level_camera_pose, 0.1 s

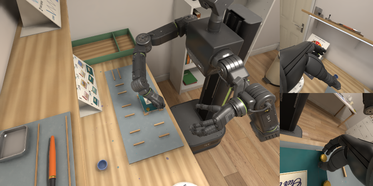R 40 903 655, 0 100 0, 95 0 -30, 27, tips 13 20 105, 20 59 105, 5 59 105, -9 34 55, -18 33 50. L 146 537 338, -85 41 32, 39 8 92, 81, tips 13 10 103, 18 -89 104, 3 -90 105, -11 -90 102, -24 -88 86. Base. Camera 946, -6 76 64, 100 7 0
R510726414500600500595500470027t500500500i500500500m500500500r500500500l500500500 L537634335415541532539508592081t500500500i500500500m500500500r500500500l500500500 B500500500

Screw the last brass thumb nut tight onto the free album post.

R510726414499600501596501471027l500500499 L536634335
